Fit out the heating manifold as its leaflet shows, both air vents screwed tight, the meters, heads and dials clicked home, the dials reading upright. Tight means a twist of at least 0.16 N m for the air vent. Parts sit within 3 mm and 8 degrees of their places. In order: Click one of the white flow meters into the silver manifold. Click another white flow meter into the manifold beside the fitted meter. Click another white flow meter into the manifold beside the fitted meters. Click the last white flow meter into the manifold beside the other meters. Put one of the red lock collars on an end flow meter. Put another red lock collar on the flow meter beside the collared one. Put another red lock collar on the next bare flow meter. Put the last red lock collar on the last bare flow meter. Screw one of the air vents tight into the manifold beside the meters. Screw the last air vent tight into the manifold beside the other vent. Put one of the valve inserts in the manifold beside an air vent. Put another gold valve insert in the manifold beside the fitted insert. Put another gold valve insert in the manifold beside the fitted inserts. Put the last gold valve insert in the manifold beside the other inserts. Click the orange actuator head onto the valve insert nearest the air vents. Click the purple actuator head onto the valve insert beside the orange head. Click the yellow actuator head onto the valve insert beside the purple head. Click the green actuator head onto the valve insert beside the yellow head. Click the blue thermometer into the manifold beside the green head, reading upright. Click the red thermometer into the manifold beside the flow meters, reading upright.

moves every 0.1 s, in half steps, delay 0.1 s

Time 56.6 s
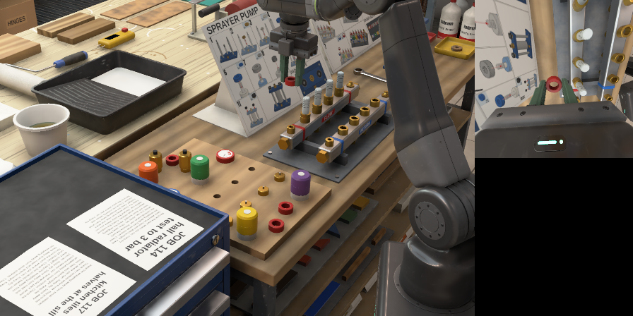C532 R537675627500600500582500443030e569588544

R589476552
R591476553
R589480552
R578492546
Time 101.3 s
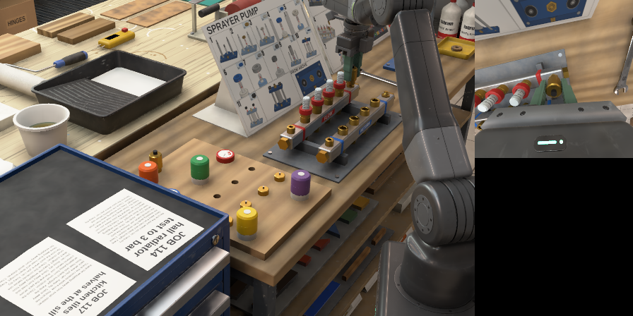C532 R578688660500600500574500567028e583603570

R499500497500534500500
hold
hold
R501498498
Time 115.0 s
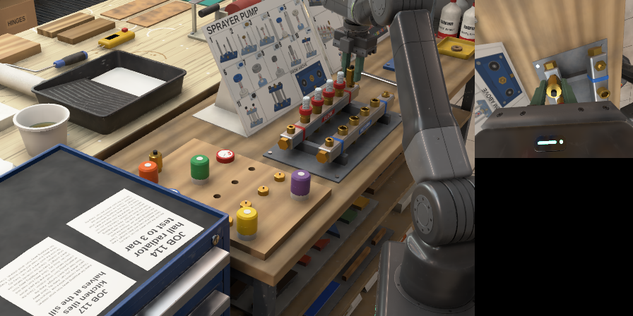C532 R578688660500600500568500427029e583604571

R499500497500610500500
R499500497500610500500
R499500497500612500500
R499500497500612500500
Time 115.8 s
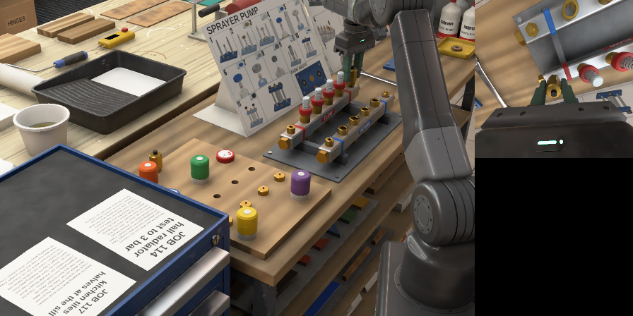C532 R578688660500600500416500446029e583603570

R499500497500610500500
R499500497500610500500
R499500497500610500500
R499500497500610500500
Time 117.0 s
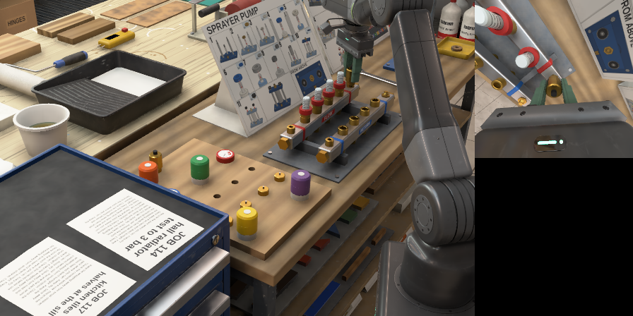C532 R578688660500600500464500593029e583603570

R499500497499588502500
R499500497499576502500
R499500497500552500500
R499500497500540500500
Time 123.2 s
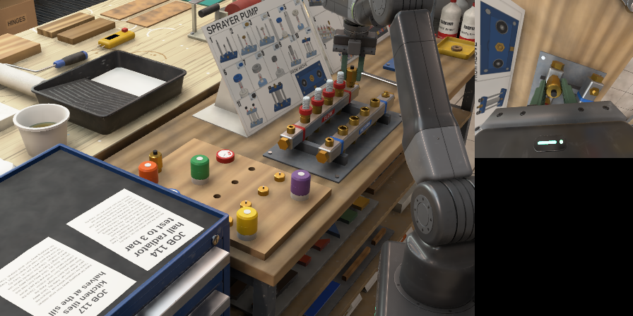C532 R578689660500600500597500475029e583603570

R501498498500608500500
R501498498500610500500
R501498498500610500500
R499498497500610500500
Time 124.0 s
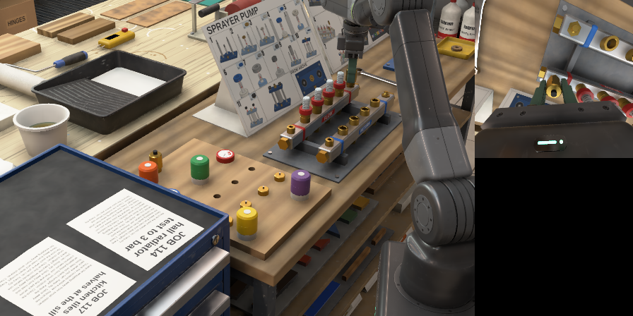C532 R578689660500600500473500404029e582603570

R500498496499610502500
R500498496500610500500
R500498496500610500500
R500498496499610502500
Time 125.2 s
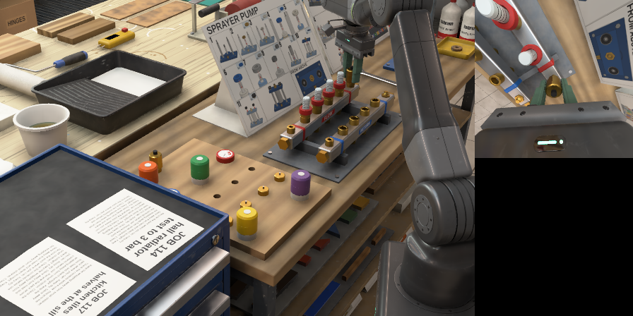C532 R578689660500600500452500588029e583604571

R499498497500612500500
R499498497500610500500
R499498497500610500500
R499498497500606500500
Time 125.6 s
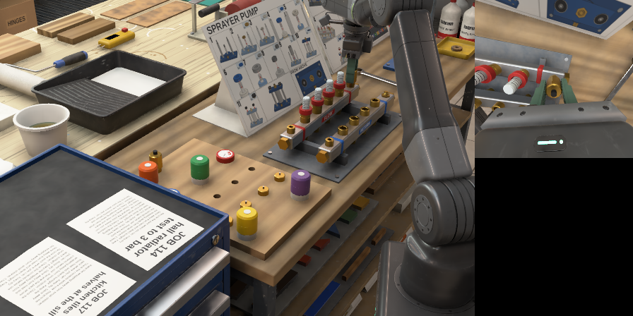C532 R578689660500600500542500591029e583604571

R499498497500588500500
R499498497500564500500
R499498497500534500500
R499498497500512500500
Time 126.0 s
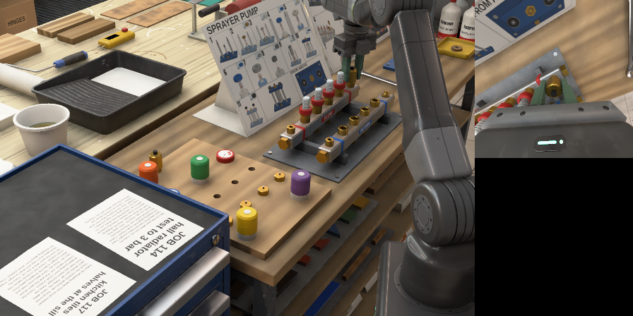C532 R578689660500600500588500547029e583603571

hold
hold
R499498497500498500510
hold
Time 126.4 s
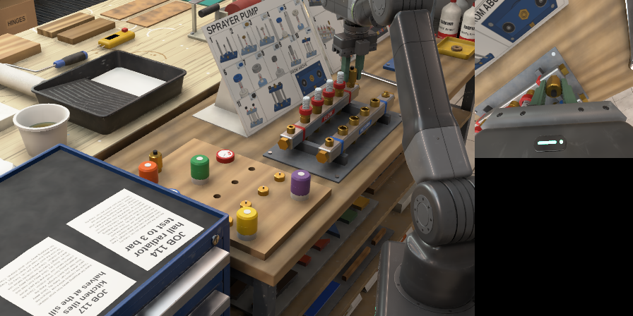C532 R578689660500600500591500542029e583603571

hold
hold
R501498498500496500500
R503498499500478500500
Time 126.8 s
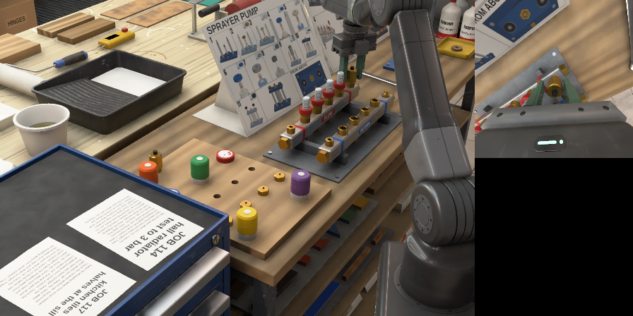C532 R578689660500600500590500543039e583603571

R501500498500454500500
R501500498500424500500
R501500498500402500500
R502498496500394500500
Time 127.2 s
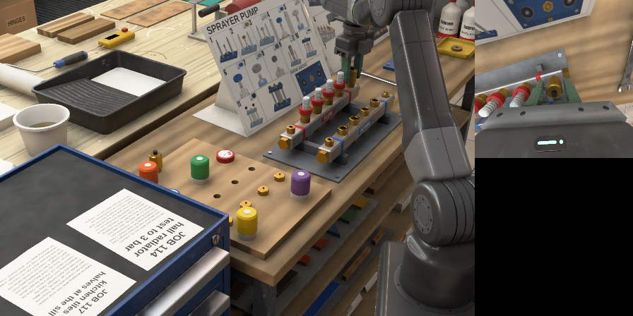C532 R578689660500600500564500576039e583604571

R502498496500392500500
R501498498502390501500
R501498498502390501500
R501498498500390500500
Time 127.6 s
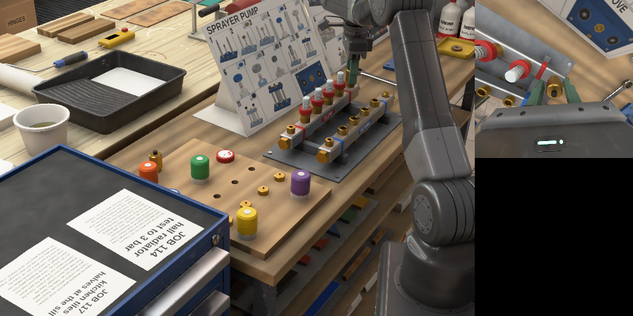C532 R578689660500600500489500599039e583603571

R501498498500390500500
R499498497500392500500
R499498497500392500500
R501498498500390500500
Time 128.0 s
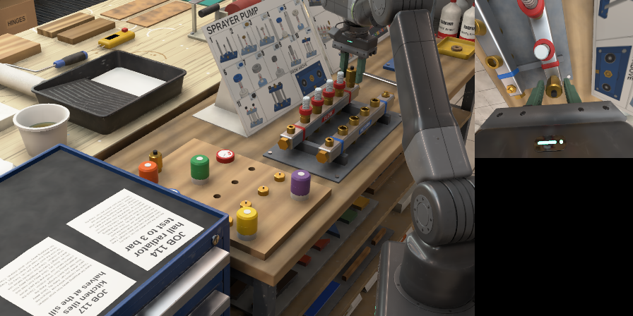C532 R578689660500600500420500560039e583603571

R501498498500390500500
R501498498500392500500
R501498498500392500500
R501500498500390500500
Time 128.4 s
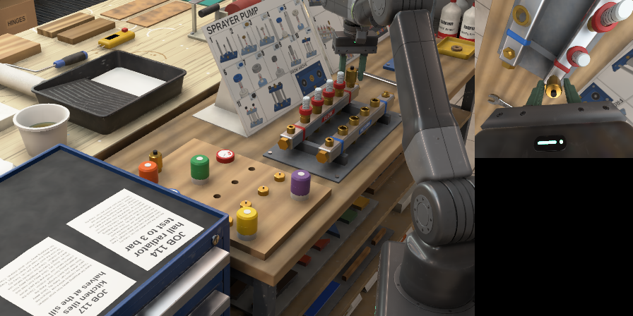C532 R578689660500600500401500484039e583603571

R501500498500394500500
R501498498500414500500
R501498498500438500484
R501498498501466498500
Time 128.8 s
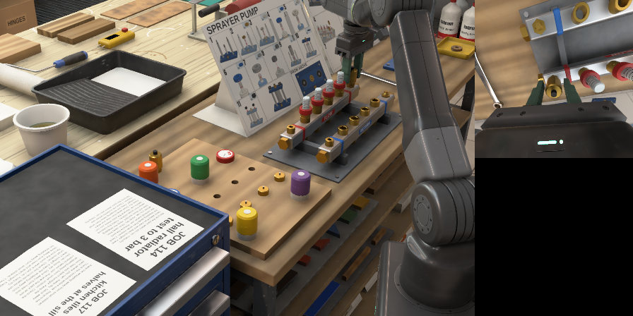C532 R578689660500600499435499424039e583604571

hold
hold
hold
hold
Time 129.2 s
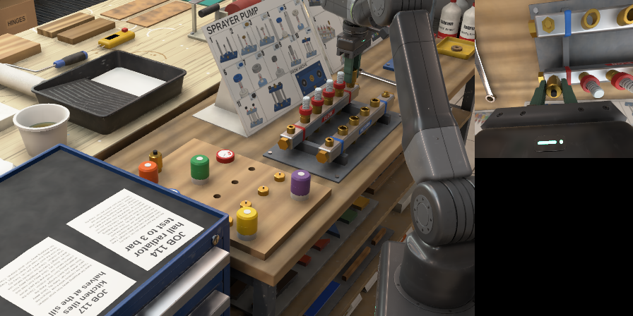C532 R578689660501600500443500418029e582604571

hold
R500498496501500503493
hold
R500498496500500500500
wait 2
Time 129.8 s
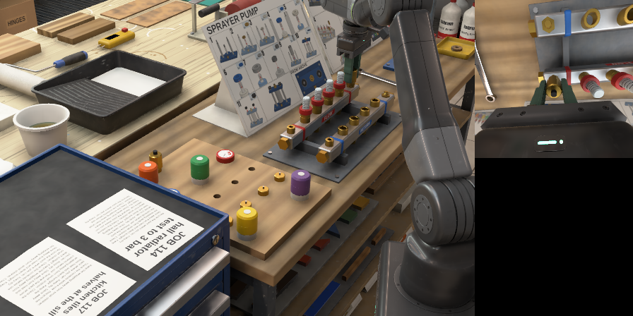C532 R578689660500600500443500418029e582604571

R501498498500522500500
R499498497500548500500
R499498497500576500500
R499498497500596500500
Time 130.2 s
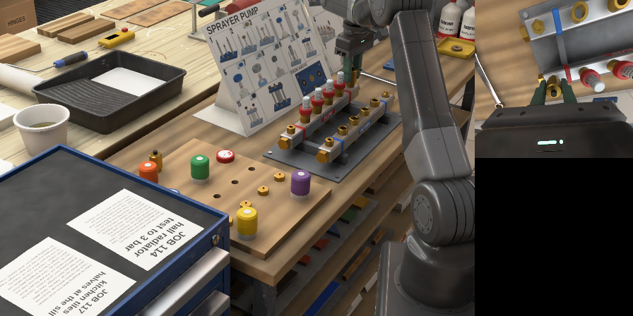C532 R578689660500600500425500434029e582604571

R499498497500604500500
R499498497500606500500
R499498497500606500500
R499498497500606500500
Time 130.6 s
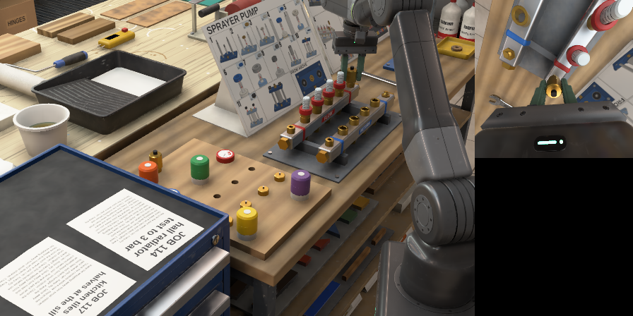C532 R578689660500600500400500505029e583604571

R499498497500608500500
R499498497500608500500
R499498497500606500500
R499498497500602500500
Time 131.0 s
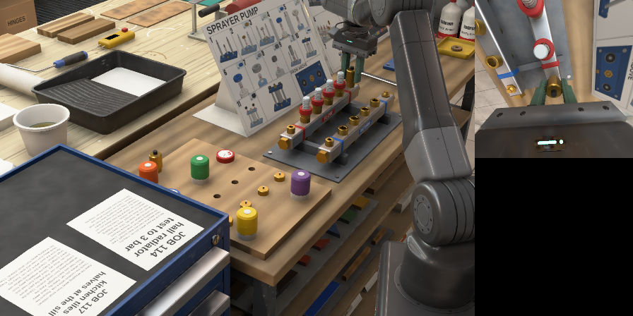C532 R578689660500600500434500575029e583604571

R499498497500586500500
R499498497500564500500
R499498497500542500500
R499498497500528500500
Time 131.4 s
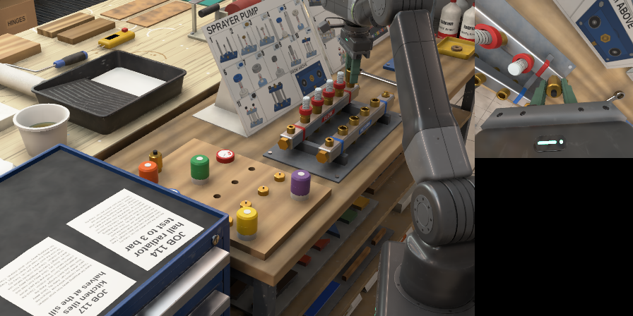C532 R578689660500600500481500598029e583604571

R499498497500524500500
R499498497500522500500
R499498497500516500500
R499498497500512500500
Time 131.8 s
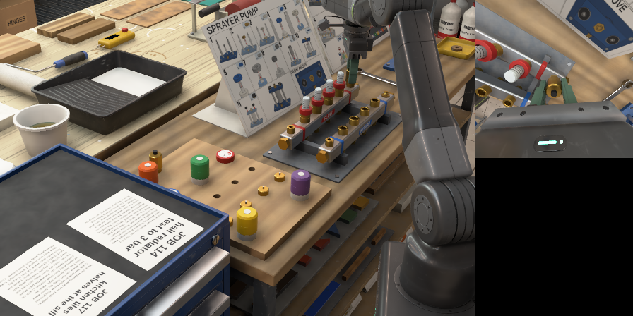C532 R578689660500600500501500600029e583604571

R499498497500510500500
R499498497500508500500
R499498497500508500500
R499498497500508500500
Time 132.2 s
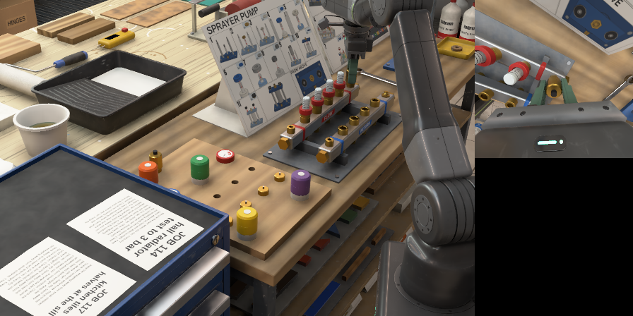C532 R578689660500600500507500600029e583604571

R499498497500508500500
R499498497500508500500
R499498497500508500500
R499498497500508500500
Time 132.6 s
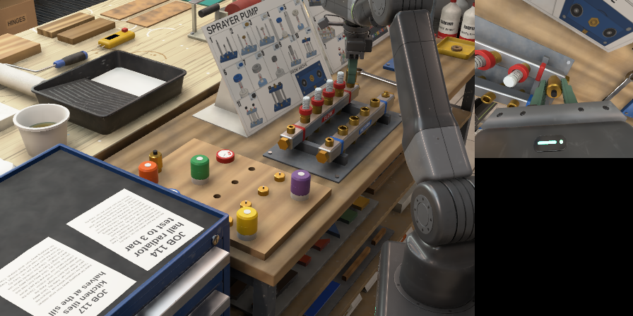C532 R578689660500600500512500599029e583604571

R501498498500510500500
R501498498500510500500
R501498498500514500500
R501498498500518500500
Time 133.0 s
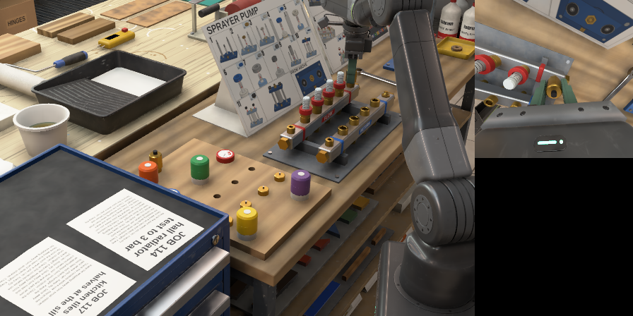C532 R578689660500600500518500598028e583604571

R501498498500514500500
hold
hold
R501498498500500500500
hold
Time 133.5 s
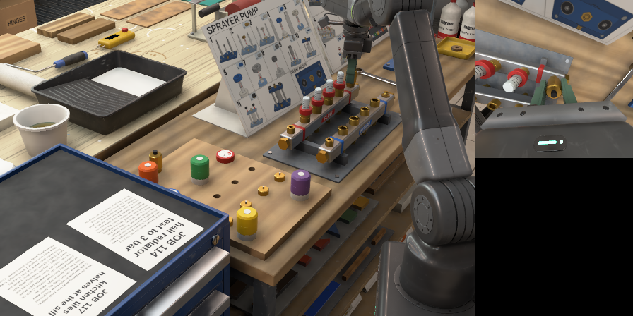C532 R578689660500600500524500597028e583604571

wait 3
R501498498500506500500
R501498498500514500500
R501498498500522500500
R501498498500522500500
R501498498500516500500
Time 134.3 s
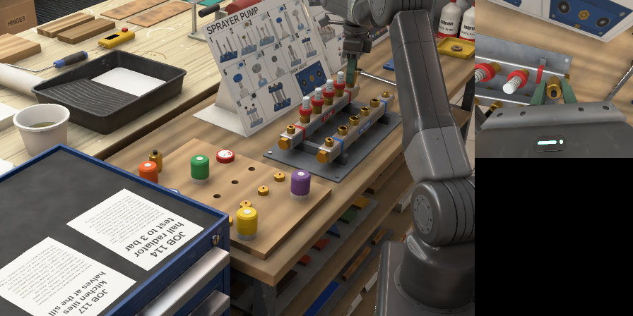C532 R578689660500600500529500596029e583604571

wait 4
R499498497
hold
hold
R499498497500504500513
hold
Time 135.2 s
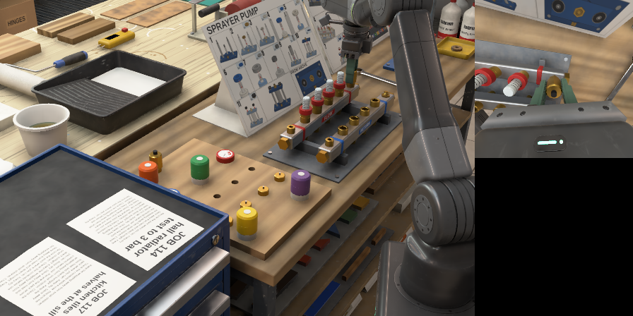C532 R578689660500600500536500593029e583604571

hold
hold
hold
hold
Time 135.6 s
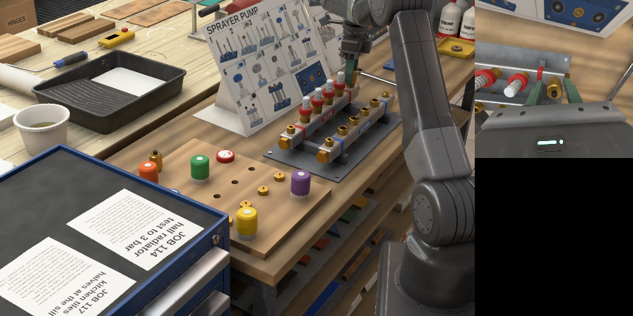C532 R578689660500600500537500593042e582604571

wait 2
R501482498
R501462498500500500503
R499434497
R494418493500496500500
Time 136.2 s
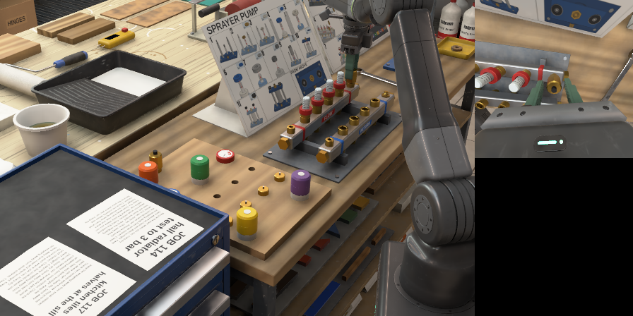C532 R578684660500600500537500593042e583603570

R474424478500482500500
R453446463500464500500
R437470450501452498500
R432490445500446500500
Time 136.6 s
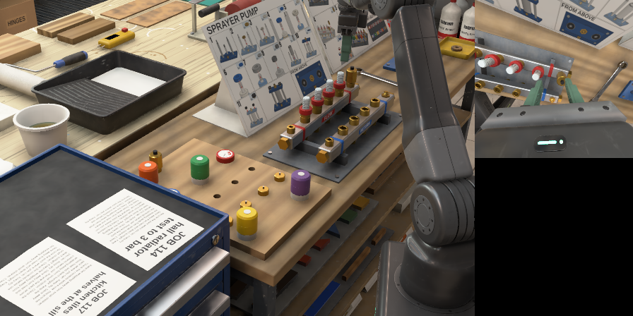C532 R571670655500600500520500598045e581598564

R428502444500442500500
R430506445500436500500
R428506444500430500500
R430506445500428500500
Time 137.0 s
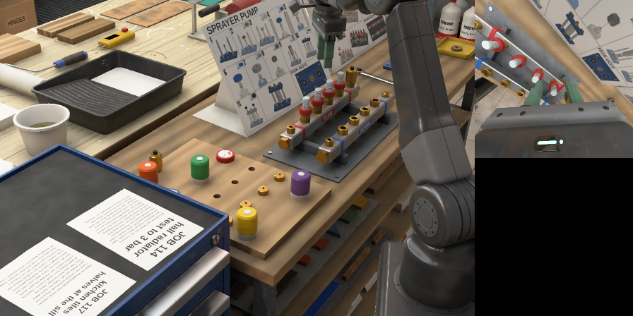C532 R555671643500600500474500597045e576592555

R428504444500424500500
R428504444499420502500
R430506445499416502500
R431506443498414499500
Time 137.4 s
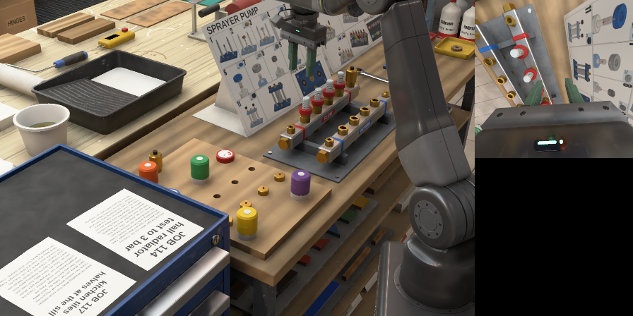C532 R539672632500600500425500566045e571589548

R430506445500412500500
R430506445500412500500
R430504445500410500500
R429504442500408500500
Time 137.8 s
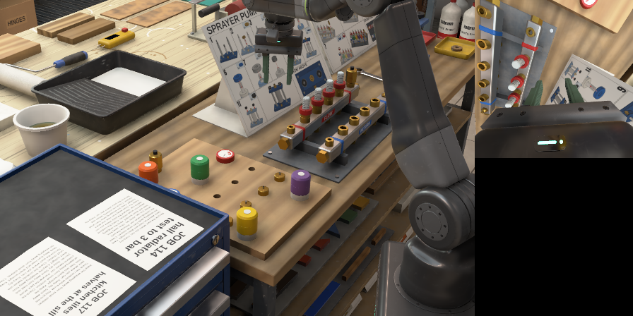C532 R524674620500600500400500506045e565588542

R430506445500408500500
R430506445500408500500
R430506445498408499500
R431504443498410499500
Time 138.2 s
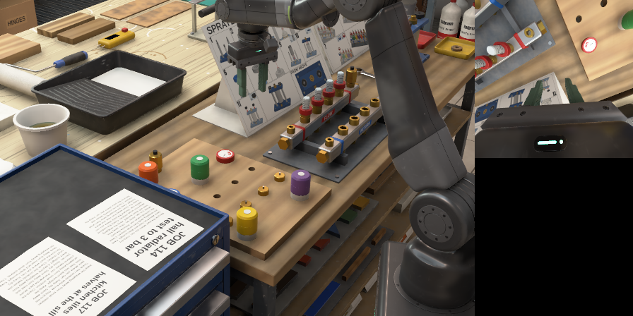C532 R508675609500600501419501441045e559588537

R430506445499412502500
R430506445499412502500
R431506443500414500500
R431504443500418500500
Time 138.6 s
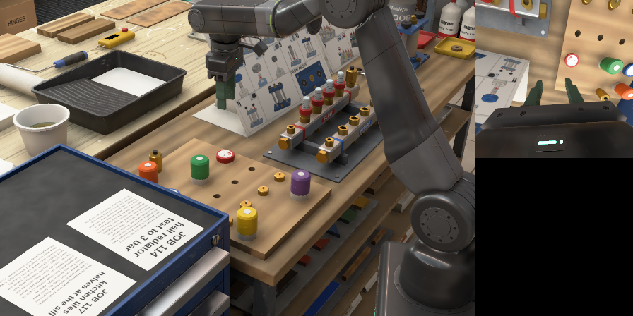C532 R495677599500600500465500406045e553589532

R430504445499420502500
R430506445499424502500
R431506443500428500500
R431504443500432500500
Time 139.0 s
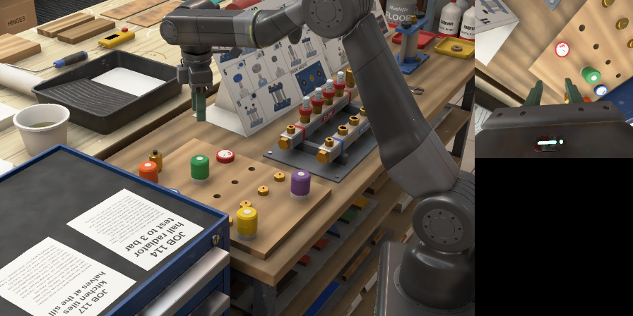C532 R477679586500600500531500405045e545592528

R430508445500436500500
R431512447499442502500
R435518449499448502500
R443524455500456500500
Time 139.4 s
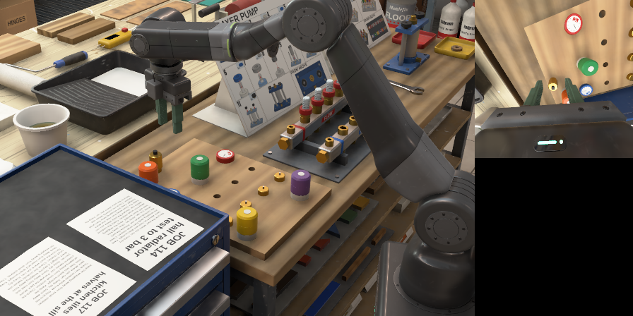C532 R462681574500600500570500429045e536597524

R465532470500472500500
R486532486499486502500
R499522497
R503512499
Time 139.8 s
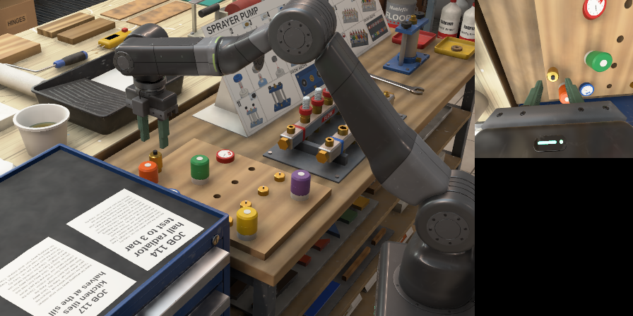C532 R455688569500600500582500443045e530601522

R503506499
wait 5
R503498499
hold
hold
R503500499
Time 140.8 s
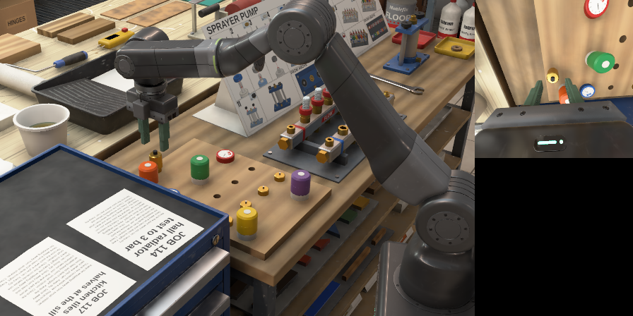C532 R455689569500600500582500443045e530601522

R502516501
R502534501
R501550498
R501554498
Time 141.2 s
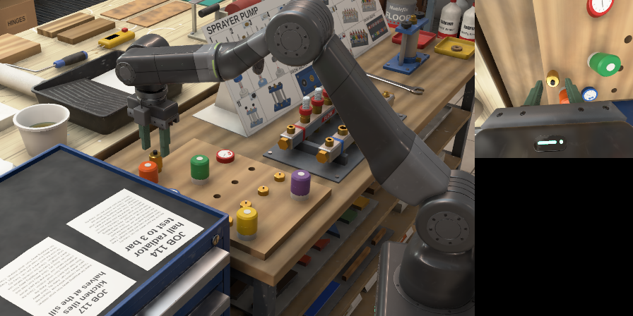C532 R455694569500600500582500443045e529602523

R501542498
R502524501502500501474
R503508499
hold
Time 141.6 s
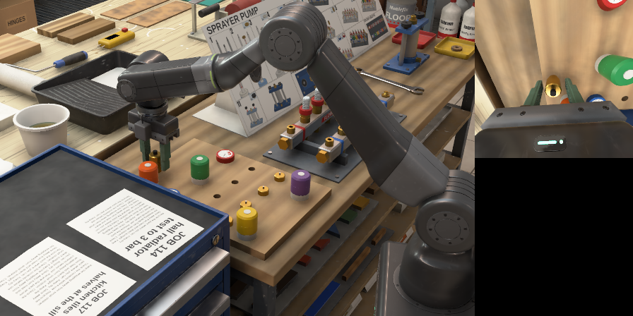C532 R455702569500600500582500443045e527605524

R501498498
hold
hold
hold
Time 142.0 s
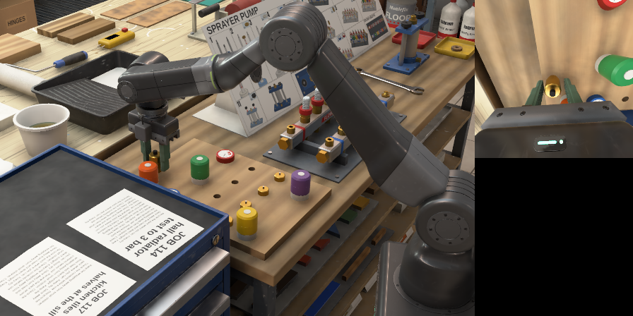C532 R455702569500600500582500443031e526605524

hold
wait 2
R503482499
R503460499
R503430499
